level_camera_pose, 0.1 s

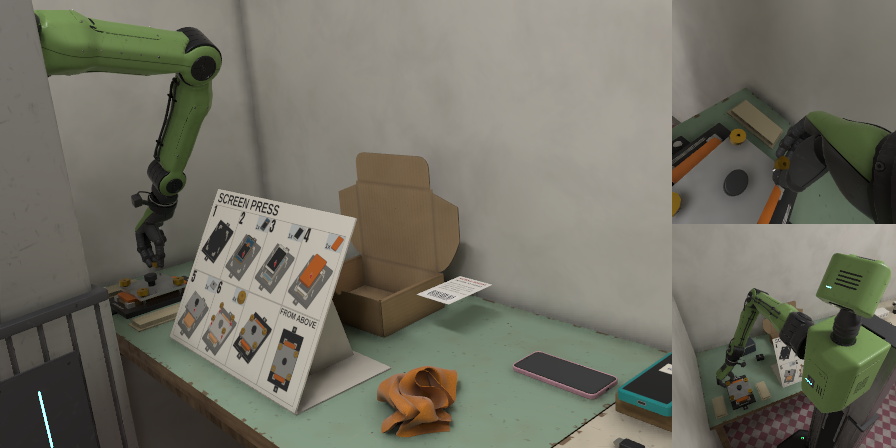R -466 458 1531, 7 99 -8, -70 11 70, 17, tips 15 31 124, 24 62 124, 6 64 125, -10 43 56. Base. Camera 528, -3 26 97, 99 10 0
R383615633507599492430511570017t500500500i500500500m500500500r500500500 B500500500

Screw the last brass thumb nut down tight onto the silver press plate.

R384617633503600496431505573002t500512497i499497499m500492497
